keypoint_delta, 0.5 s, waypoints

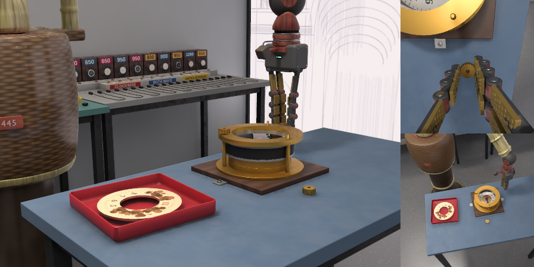R 199 247 1174, 1 100 0, -68 0 73, 22. Camera 334, 0 23 97, 100 1 0

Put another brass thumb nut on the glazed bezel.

R483452477501500537495499463
